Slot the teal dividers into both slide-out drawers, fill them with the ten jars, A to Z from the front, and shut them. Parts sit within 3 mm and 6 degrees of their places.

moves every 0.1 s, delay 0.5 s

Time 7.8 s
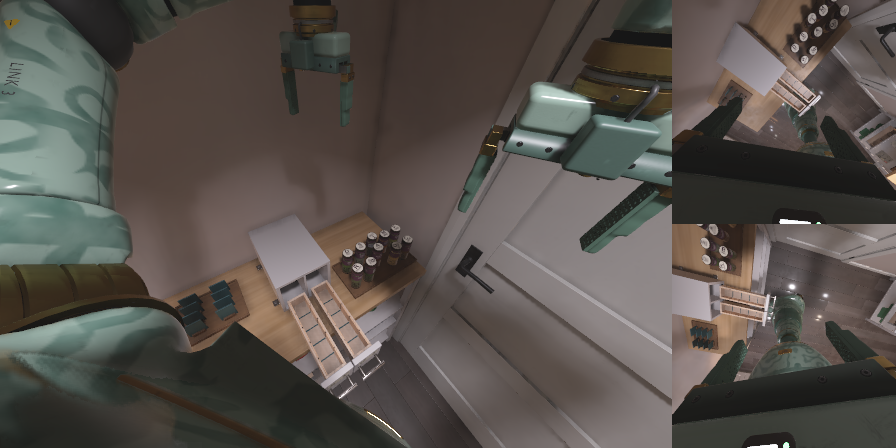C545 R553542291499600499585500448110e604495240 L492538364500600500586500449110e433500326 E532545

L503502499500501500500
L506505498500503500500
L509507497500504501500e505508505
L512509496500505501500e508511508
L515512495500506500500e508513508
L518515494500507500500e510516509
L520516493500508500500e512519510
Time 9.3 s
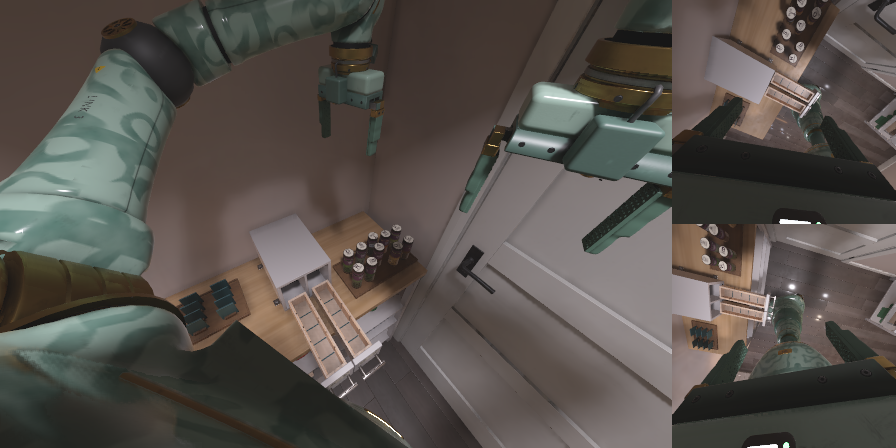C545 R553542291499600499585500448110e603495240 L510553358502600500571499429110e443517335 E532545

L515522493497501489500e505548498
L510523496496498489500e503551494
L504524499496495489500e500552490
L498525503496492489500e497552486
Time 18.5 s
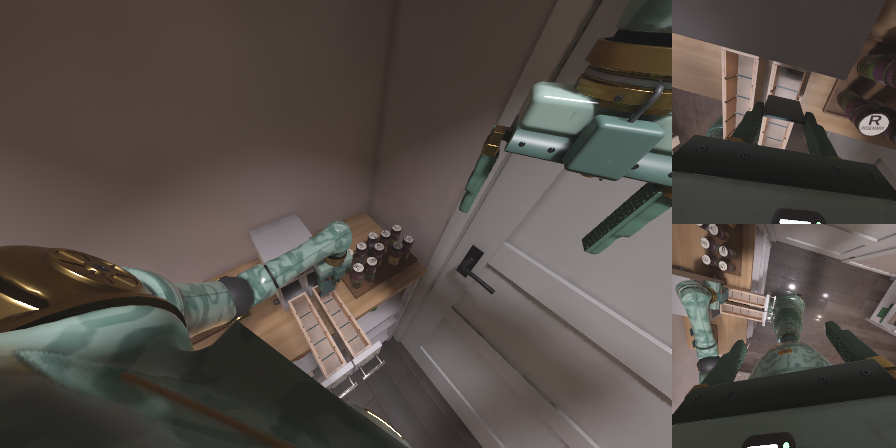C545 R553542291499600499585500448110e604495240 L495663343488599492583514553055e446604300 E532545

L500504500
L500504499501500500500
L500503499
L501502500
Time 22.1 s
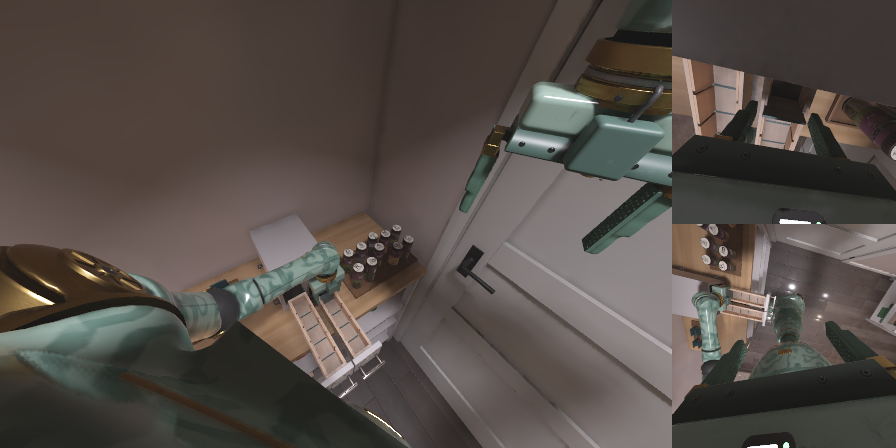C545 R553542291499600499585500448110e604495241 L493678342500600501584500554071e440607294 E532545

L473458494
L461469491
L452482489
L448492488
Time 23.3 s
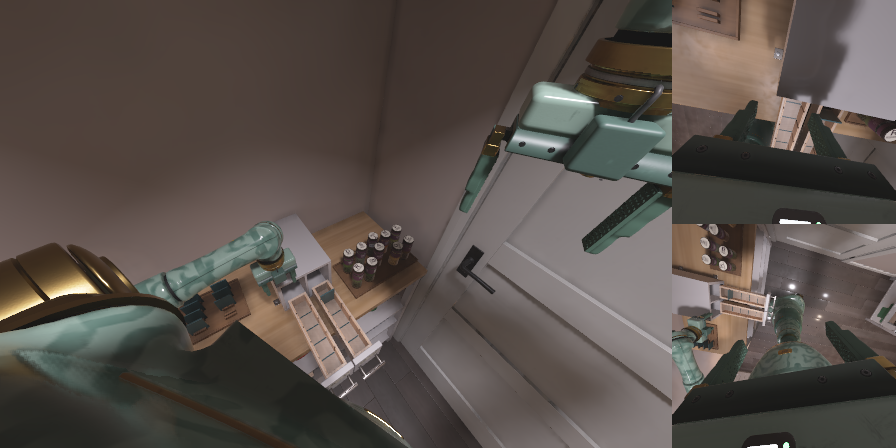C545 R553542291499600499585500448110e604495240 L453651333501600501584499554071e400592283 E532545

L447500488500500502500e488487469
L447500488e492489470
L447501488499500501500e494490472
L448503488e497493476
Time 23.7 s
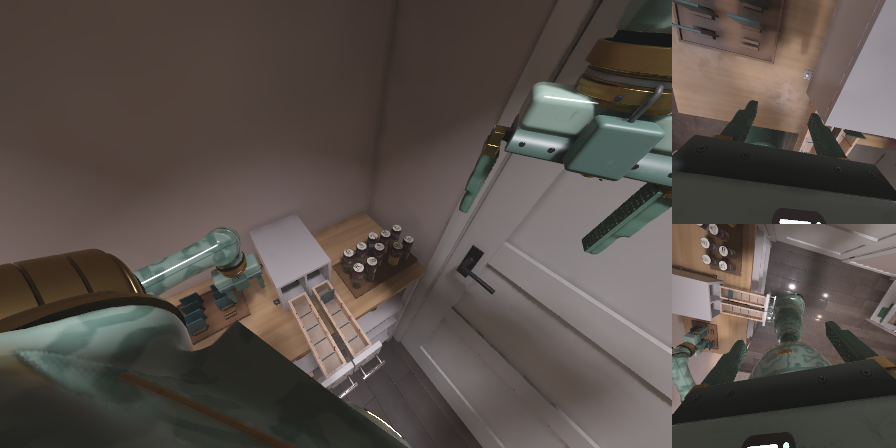C545 R553542291499600499585500448110e604495240 L427651327501600501584499554071e388583269 E532545

L451511488
L456522489
L470536493
L485545497
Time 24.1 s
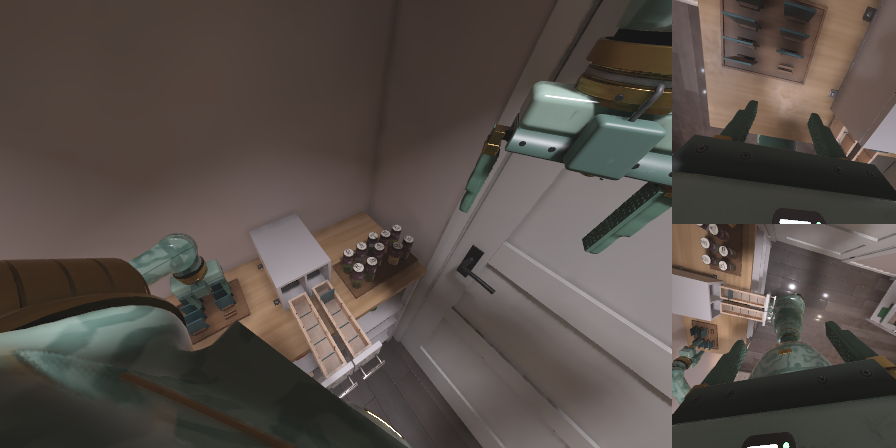C545 R553542291499600499585500448110e604495241 L404651322501600500585499553071e384577256 E532545

L495540499
L500528499
L502515499
hold
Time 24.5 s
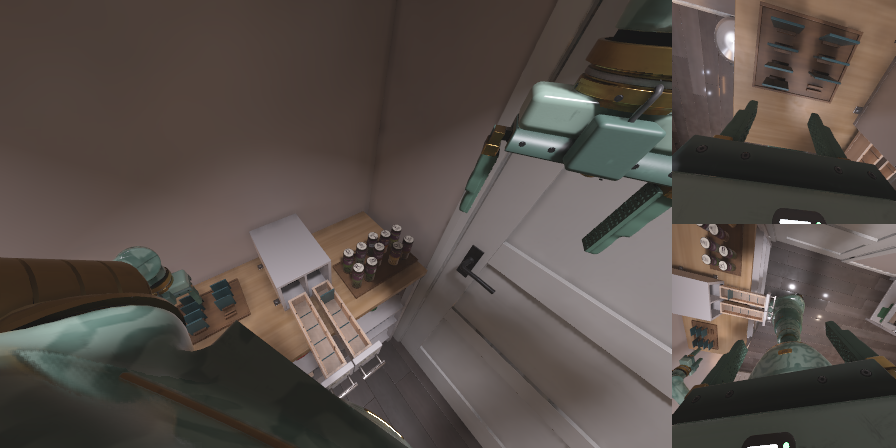C545 R553542291499600499585500448110e604495241 L388660319501600500584499554071e385579251 E532545

hold
hold
L499510500
L498519500499499500500
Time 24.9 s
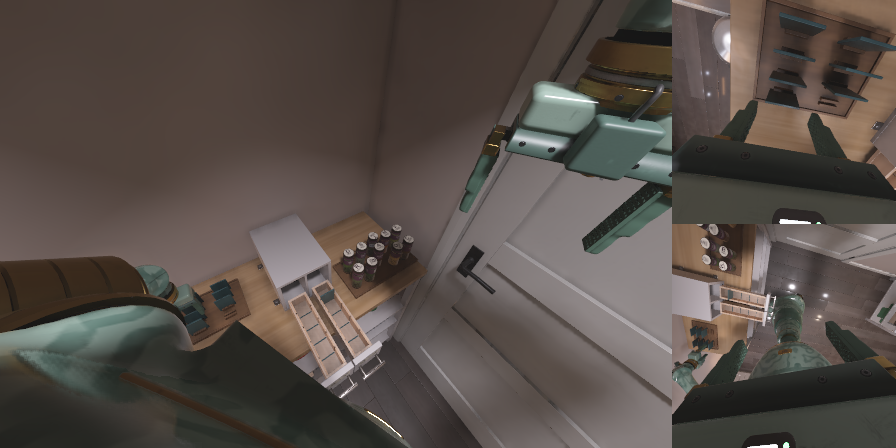C545 R553542291499600499585500448110e604495240 L387673318500600500584500553071e390586253 E532545

L499519499
L500516500
L500511499
L500506500
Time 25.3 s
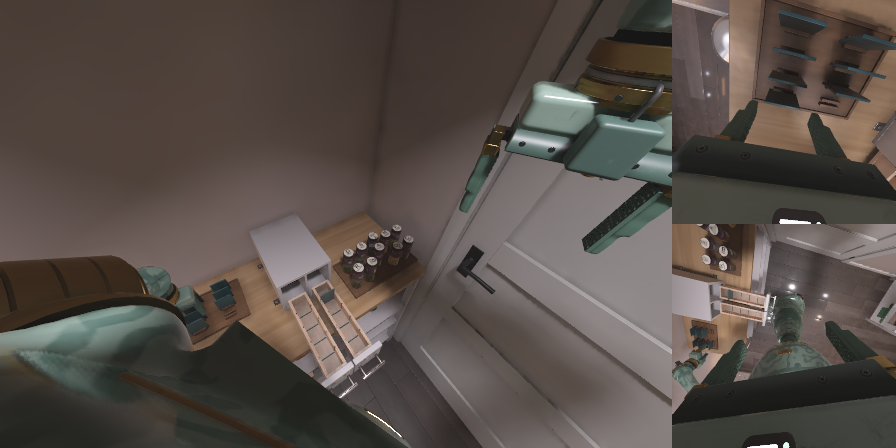C545 R553542291499600499585500448110e604495241 L387677318500600500584500554071e390587253 E532545

hold
L500501500
L500500500500500500476
hold
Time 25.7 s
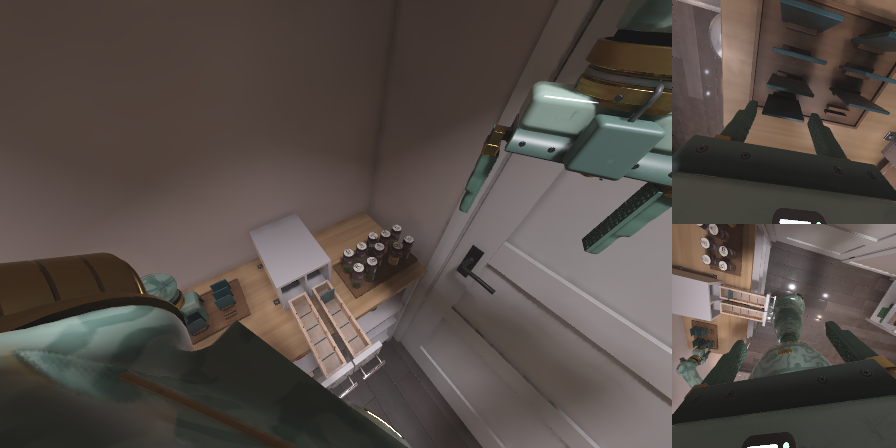C545 R553542291499600499585500448110e604495240 L387683318500600499584500554071e393590256 E532545

hold
hold
hold
hold
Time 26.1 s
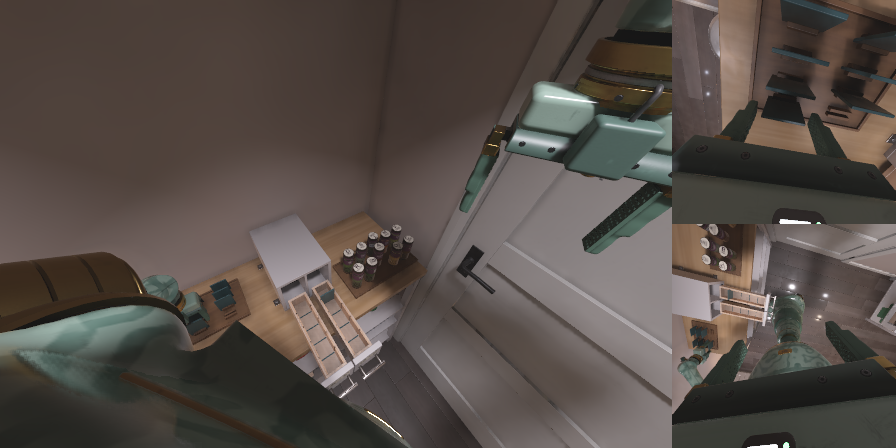C545 R553542291499600499585500448110e604495241 L387683318500600499584500554055e394591256 E532545

L500487500
L502474500
L512466498e490487486
L525464497
L538473496
L547484496499500501500
L551489496
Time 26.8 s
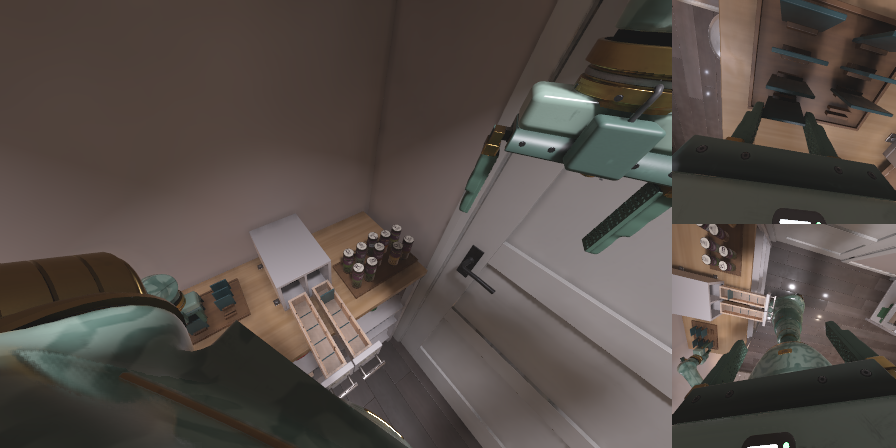C545 R553542291499600499585500448110e604495240 L387680318500600499584500554055e391588254 E532545

L551489497499500501500
L551489496499500501500
L551489496499500502500e511513513
L551490497498500502500e514517517
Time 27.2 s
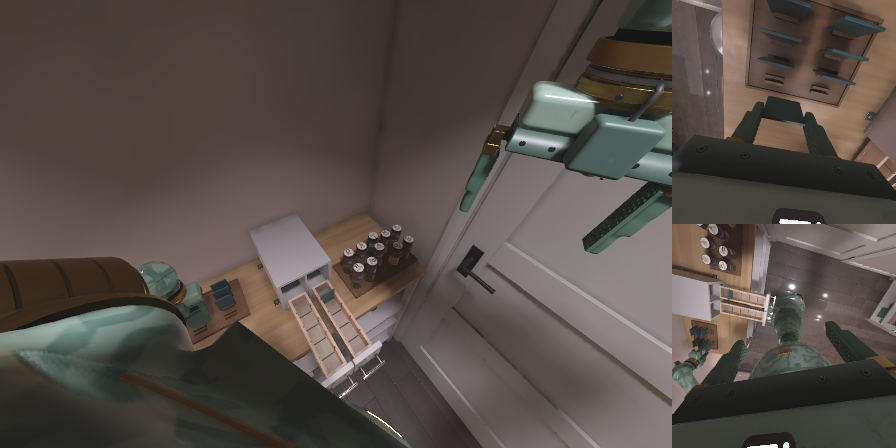C545 R553542291500600499585500448110e604495241 L402666317499600499584502554055e389585251 E532545

L552491499498500502500e517519522
L551493502e521520525
L551495505498500501500e527521527
L550496509498500502500e534523529
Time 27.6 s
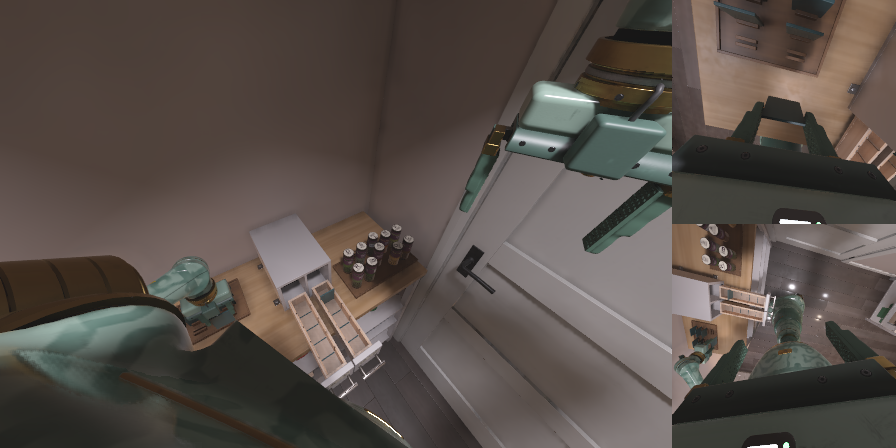C545 R553542291500600499585500448110e604495241 L424661315496600498584505554055e393589254 E532545

L550498512499500502500
L550499513499500502500
L550499514499500501500
L549500515499500501500
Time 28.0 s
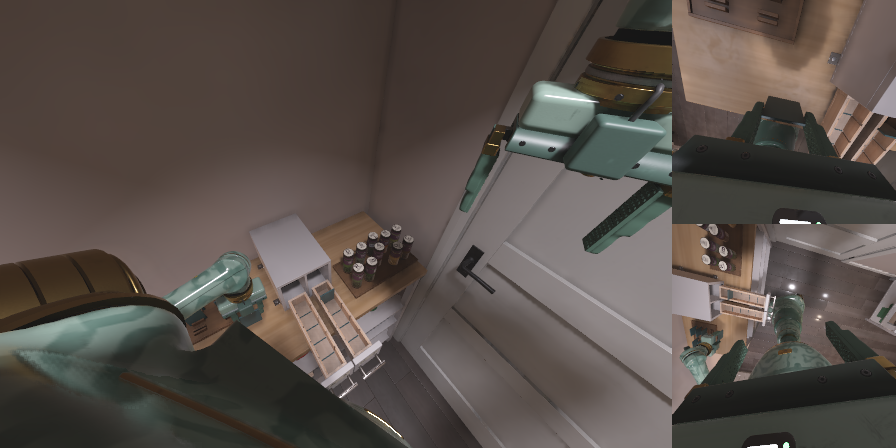C545 R553542291500600499585500448110e604495241 L447658316492600495584509554055e402598265 E532545

L549500515
L549499515500500500500
L548500514500500500500
L543506513
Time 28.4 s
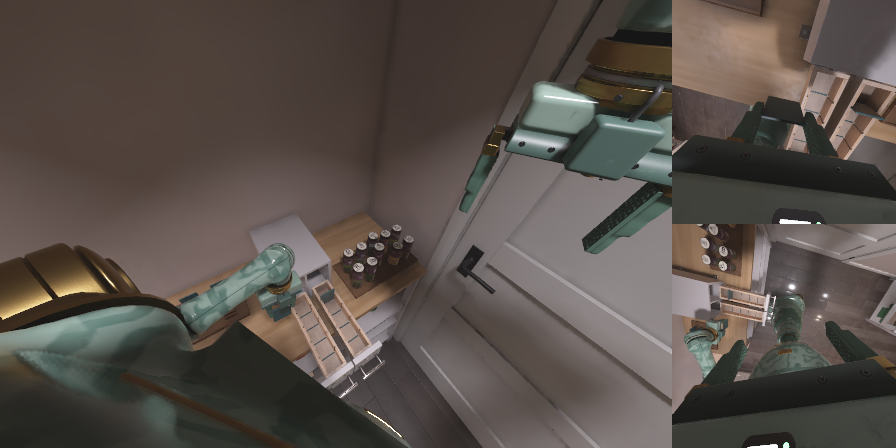C545 R553542291500600499585500448110e603495240 L469658322489599494584513553055e420607278 E532545

L535512510
L521515506
L508515502
L501509500
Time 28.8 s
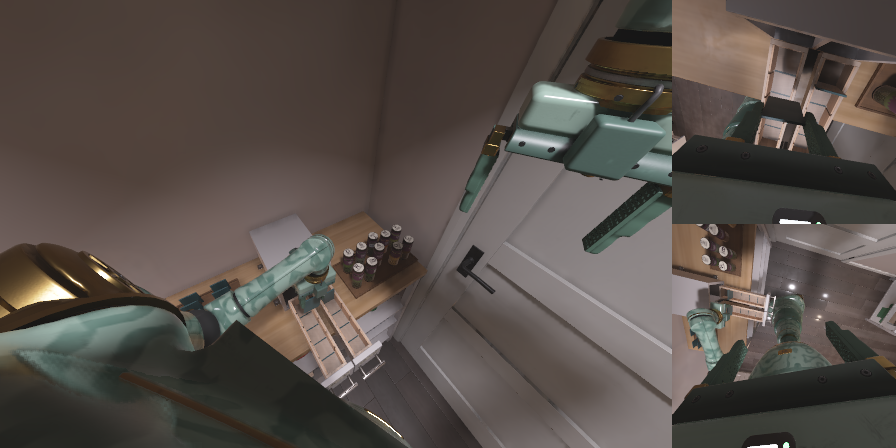C545 R553542291500600499585500448110e604495240 L488658328487599493583515553055e441610288 E532545

hold
hold
hold
hold
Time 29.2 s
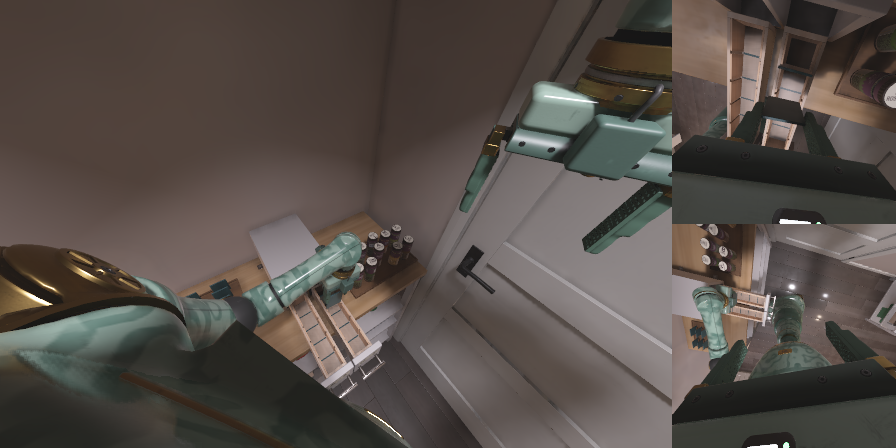C545 R553542291499600499585500448110e603495240 L501664333487599493583515553055e450609292 E532545

L500501500
L500502500
L500503500
L500504500500501500500
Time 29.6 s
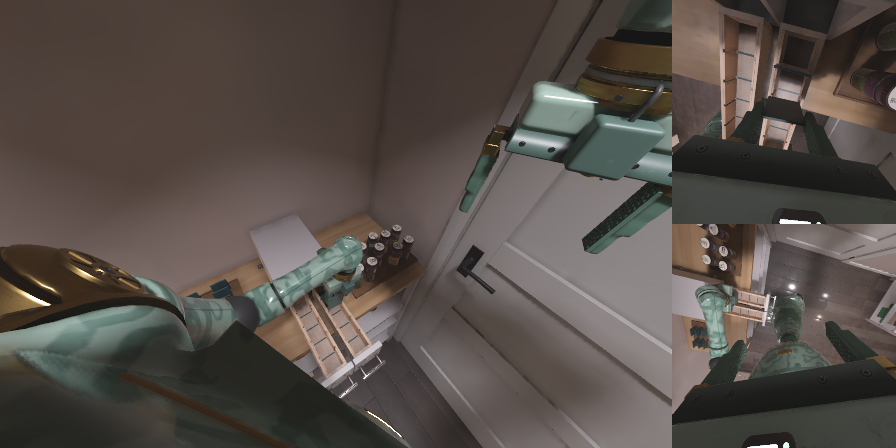C545 R553542291499600499585500448110e603495240 L501664333487599493583514553055e450609292 E532545

L500504500
L500504500
hold
L501501500500500499500
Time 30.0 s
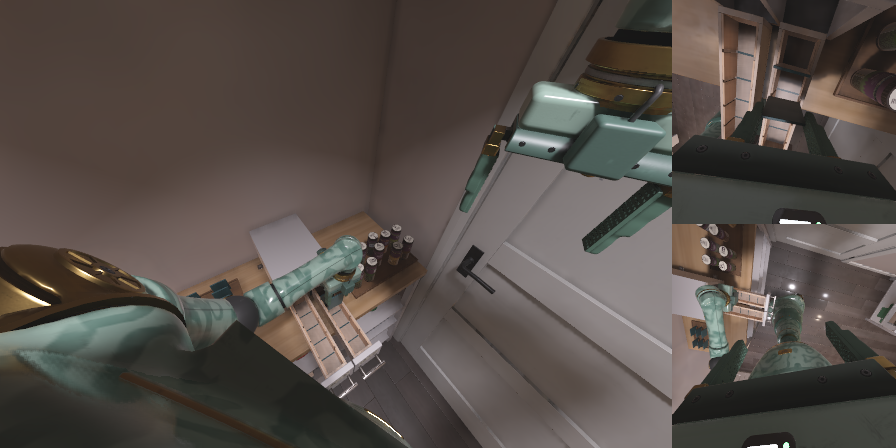C545 R553542291499600499585500448110e604495241 L501665333487599493583515553055e451609292 E532545

L500502500501500497500
L498502499503500495500
L498502499504500494500
L498503499504500494500
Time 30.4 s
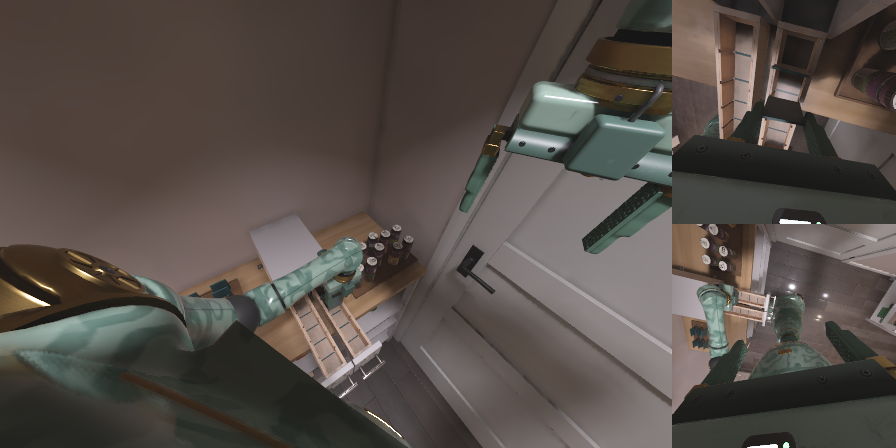C545 R553542291499600499585500448110e604495240 L501667333487599493584515553055e451609292 E532545

L498503499504500495500
L498503499503500496500
L499504499
L500505500
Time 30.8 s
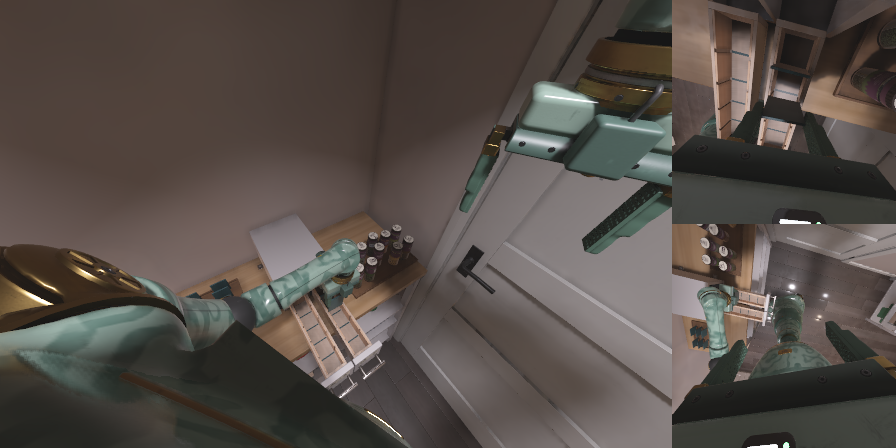C545 R553542291499600499585500448110e604495241 L501668333493600496585509553055e446609290 E532545

L500505500500500500490
L500504500
L500505500
L500505500
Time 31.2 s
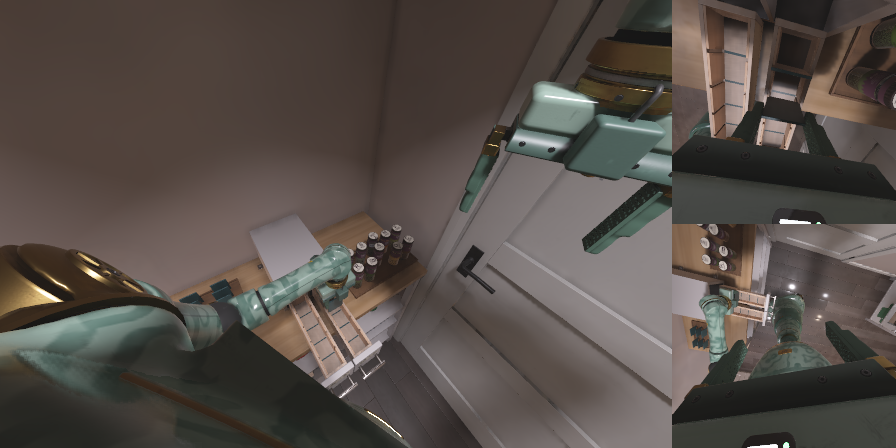C545 R553542291499600499585500448110e604495241 L500670332500600500585500553055e442610288 E532545

L500505500
L500504500
L500504499
L500505499
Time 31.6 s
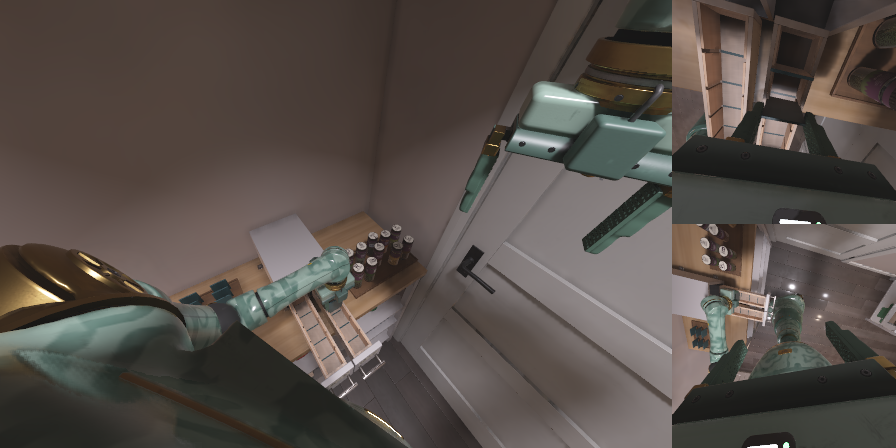C545 R553542291499600499585500448110e604495241 L500672332500600500585500553055e442610288 E532545

L500505500
L500505500
L500505499
L500505499
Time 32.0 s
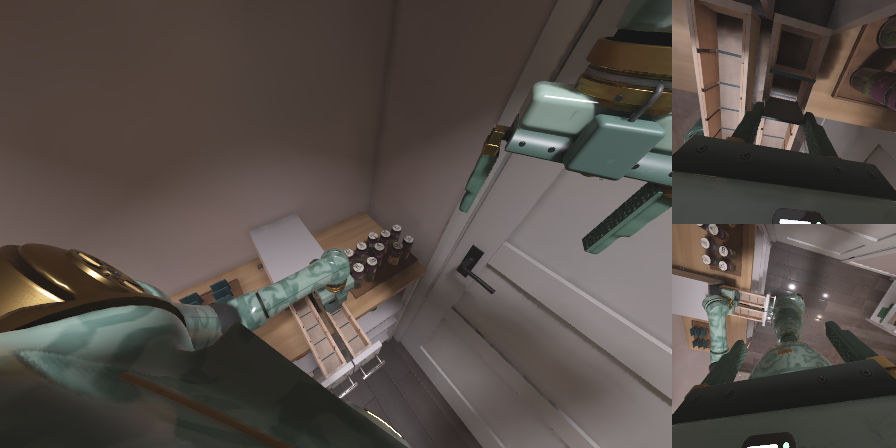C545 R553542291499600499585500448110e604495241 L500674332500600500585500553055e442610288 E532545

L500505500
L500503500500500500516
hold
hold
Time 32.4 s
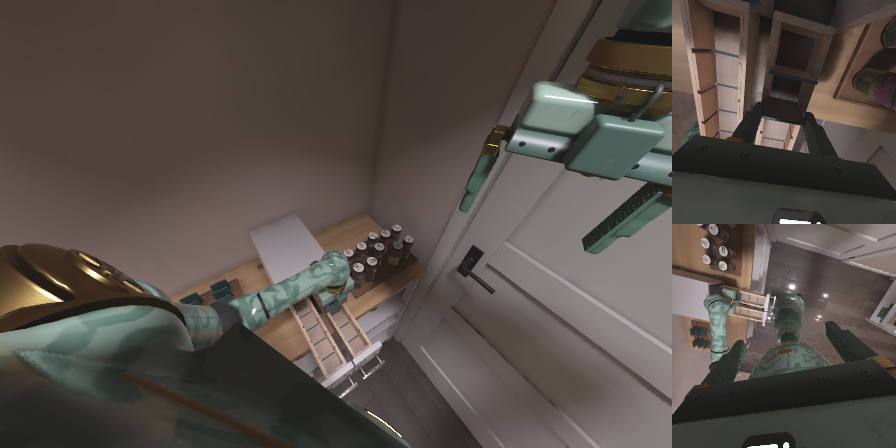C545 R553542291499600499585500448110e604495241 L500677332500600500585500553055e443610288 E532545

hold
hold
hold
L498485499
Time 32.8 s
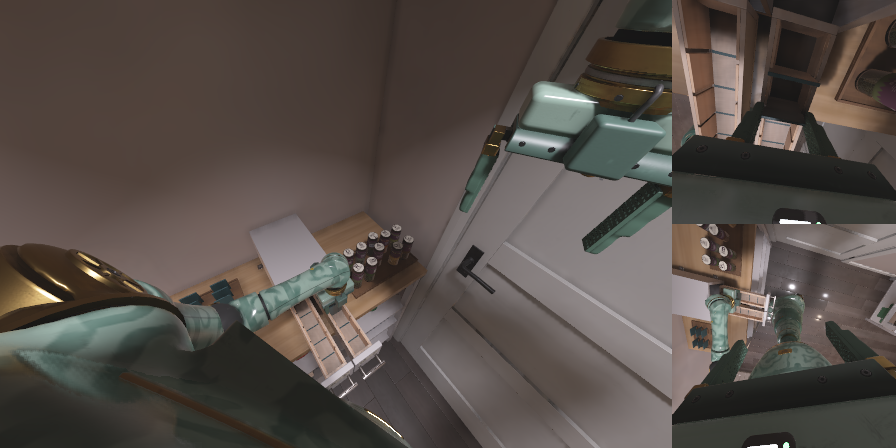C545 R553542291499600499585500448110e604495240 L500678332500600501585500553071e443610288 E532545

L493472498
L477478493499500499500
L460491488497500499500
L452498485495500498500
L452500484493500496500
L453500483492500495500
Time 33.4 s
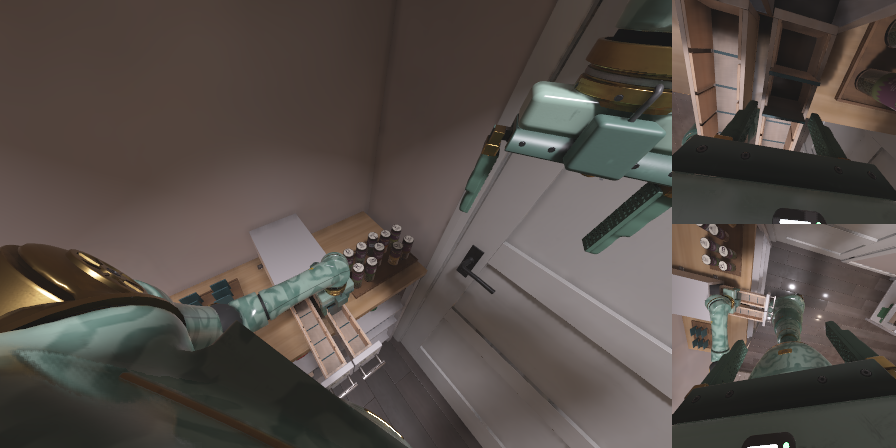C545 R553542291499600499585500448110e603495240 L499674332500600501585500553071e441610287 E532545

L453499483491500495500
L453499483491500495500
L452499485492500496500
L451500489495500498500
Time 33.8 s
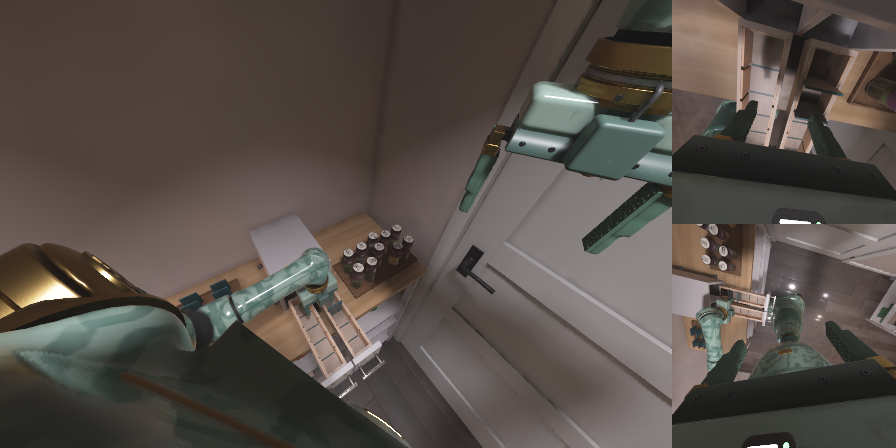C545 R553542291499600499585500448110e604495241 L480670325504600494585500553071e423607281 E532545

L451500494
L451500503502500501500e478482488
L451500512505500503500e484486490
L452500519507499505500e487488494
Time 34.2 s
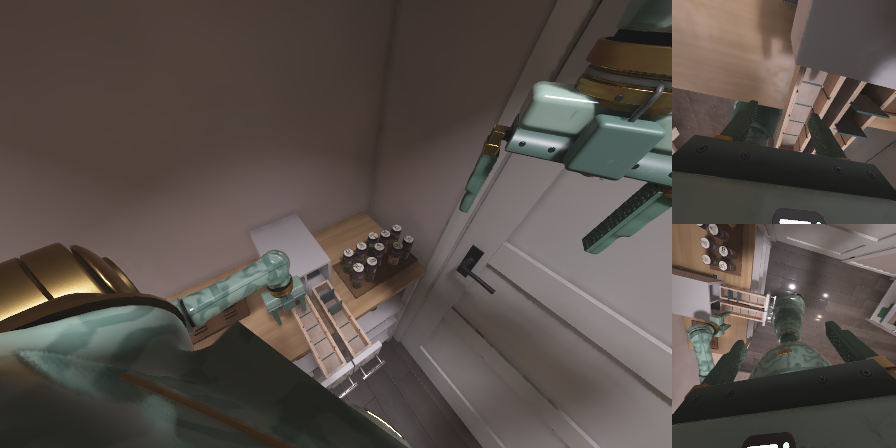C545 R553542291499600499585500448110e604495240 L461670319511598483585500553071e404598276 E532545

L454501525508499506500e491491498
L455500528509500507500e494493500
L456500528509500506500
L457502526507500505500
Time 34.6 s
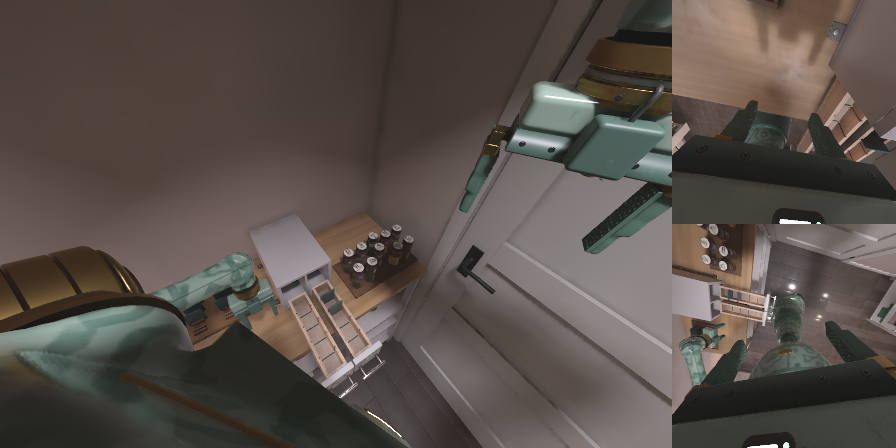C545 R553542291499600499585500448110e604495241 L440670318512598482584499553071e394590271 E532545

L459504525504500503500
L470507519502500502500
L482509511
L493506504
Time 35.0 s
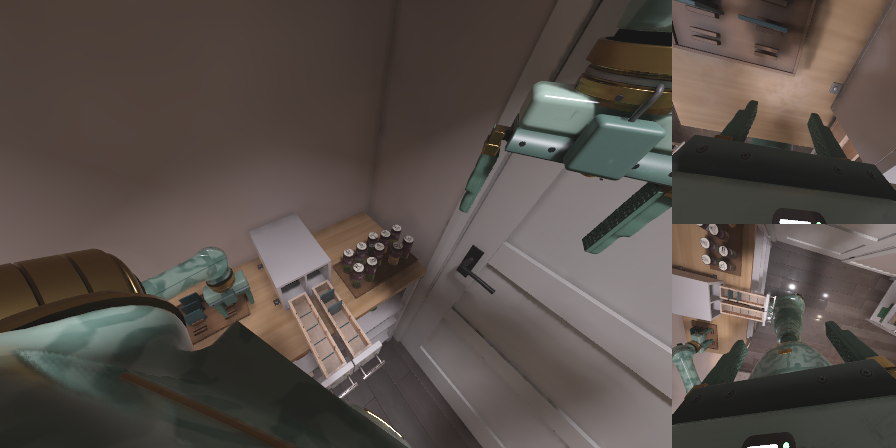C545 R553542291499600499585500448110e604495240 L417670330503600496584500554071e391587270 E532545

L498502501
hold
L501500499
L501501499
